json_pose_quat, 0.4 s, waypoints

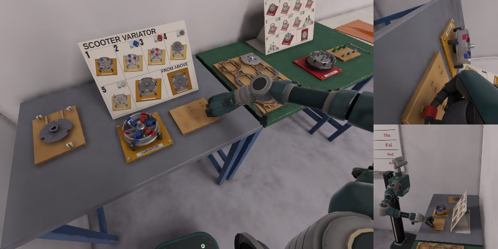R 543 -239 36, 58 13 -81, -22 98 0, 5, tips 15 32 124, 16 60 125, 6 44 71, -10 40 62, -21 39 56. Base. Camera 125 -24 555, 59 -15 -80, -25 -97 0
{"arm": {"position": [0.543, -0.239, 0.036], "rotation": [0.310, -0.104, 0.944, 0.035], "gripper": 0.005, "thumb": [0.015, 0.032, 0.124], "index": [0.016, 0.060, 0.125], "middle": [0.006, 0.044, 0.071], "ring": [-0.010, 0.040, 0.062], "little": [-0.021, 0.039, 0.056]}, "base": [0.000, 0.000, 0.000]}

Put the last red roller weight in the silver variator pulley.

{"arm": {"position": [0.541, -0.217, 0.094], "rotation": [0.295, -0.048, 0.954, 0.030], "gripper": 0.000, "thumb": [0.016, 0.039, 0.122], "index": [0.017, 0.053, 0.123], "middle": [0.007, 0.044, 0.066], "ring": [-0.010, 0.040, 0.058], "little": [-0.021, 0.040, 0.053]}}
